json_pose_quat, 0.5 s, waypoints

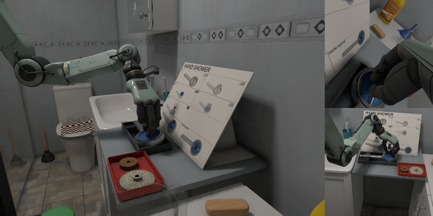R 667 17 76, 2 0 -100, 54 -84 1, 13, tips 21 39 148, 30 63 147, 8 78 150, -13 51 68. Base. Camera 826 -662 342, -16 95 -28, 99 16 -2
{"arm": {"position": [0.667, 0.017, 0.076], "rotation": [0.005, 0.959, 0.283, 0.008], "gripper": 0.013, "thumb": [0.021, 0.039, 0.148], "index": [0.030, 0.063, 0.147], "middle": [0.008, 0.078, 0.150], "ring": [-0.013, 0.051, 0.068]}, "base": [0.000, 0.000, 0.000]}

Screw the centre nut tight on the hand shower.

{"arm": {"position": [0.667, 0.017, 0.077], "rotation": [0.003, 0.969, 0.245, 0.011], "gripper": 0.000, "thumb": [0.021, 0.055, 0.143], "index": [0.030, 0.065, 0.148], "middle": [0.007, 0.060, 0.143]}}
